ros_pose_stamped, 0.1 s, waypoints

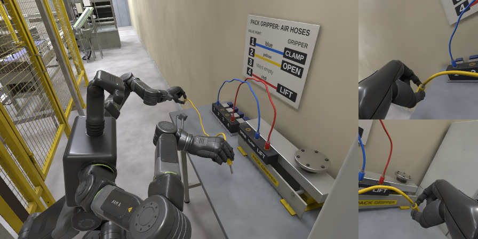R 520 -254 1012, 58 -17 -79, 61 -55 57, 2, tips 16 35 124, 16 60 125, 7 45 63, -10 43 56, -22 42 51. L 527 293 968, 58 17 -80, -62 -55 -56, 2, tips 15 -35 124, 16 -59 126, 7 -45 63, -10 -43 56, -22 -41 51. Base. Camera 265 -716 1498, 19 83 -53, 96 -26 -7
right_pose: {position: {x: 0.5201, y: -0.2543, z: 1.0117}, orientation: {x: 0.848, y: 0.421, z: 0.237, w: 0.216}}
right_gripper: {position: 0.0023}
right_thumb: {thumb_x: 0.0161, thumb_y: 0.0352, thumb_z: 0.1236}
right_index: {index_x: 0.0163, index_y: 0.0601, index_z: 0.1248}
right_middle: {middle_x: 0.0065, middle_y: 0.0450, middle_z: 0.0626}
right_ring: {ring_x: -0.0100, ring_y: 0.0431, ring_z: 0.0555}
right_little: {little_x: -0.0220, little_y: 0.0424, little_z: 0.0505}
left_pose: {position: {x: 0.5267, y: 0.2927, z: 0.9681}, orientation: {x: -0.848, y: 0.423, z: -0.236, w: 0.215}}
left_gripper: {position: 0.0019}
left_thumb: {thumb_x: 0.0146, thumb_y: -0.0351, thumb_z: 0.1241}
left_index: {index_x: 0.0162, index_y: -0.0593, index_z: 0.1256}
left_middle: {middle_x: 0.0066, middle_y: -0.0448, middle_z: 0.0633}
left_ring: {ring_x: -0.0100, ring_y: -0.0433, ring_z: 0.0557}
left_little: {little_x: -0.0218, little_y: -0.0414, little_z: 0.0511}
base: {forward: 0.0000, left: 0.0000, turn_left: 0.000}

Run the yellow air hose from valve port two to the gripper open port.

right_pose: {position: {x: 0.5526, y: -0.2113, z: 1.0317}, orientation: {x: 0.879, y: 0.323, z: 0.325, w: 0.131}}
right_gripper: {position: 0.0002}
right_thumb: {thumb_x: 0.0174, thumb_y: 0.0461, thumb_z: 0.1202}
right_index: {index_x: 0.0178, index_y: 0.0491, index_z: 0.1213}
right_middle: {middle_x: 0.0065, middle_y: 0.0450, middle_z: 0.0628}
right_ring: {ring_x: -0.0103, ring_y: 0.0426, ring_z: 0.0558}
right_little: {little_x: -0.0215, little_y: 0.0419, little_z: 0.0508}
left_pose: {position: {x: 0.5627, y: 0.2726, z: 0.9781}, orientation: {x: -0.879, y: 0.323, z: -0.325, w: 0.131}}
left_gripper: {position: 0.0009}
left_thumb: {thumb_x: 0.0169, thumb_y: -0.0499, thumb_z: 0.1191}
left_index: {index_x: 0.0184, index_y: -0.0441, index_z: 0.1199}
left_middle: {middle_x: 0.0066, middle_y: -0.0448, middle_z: 0.0632}
left_ring: {ring_x: -0.0104, ring_y: -0.0428, ring_z: 0.0558}
left_little: {little_x: -0.0211, little_y: -0.0404, little_z: 0.0519}
base: {forward: 0.0001, left: -0.0002, turn_left: 0.000}
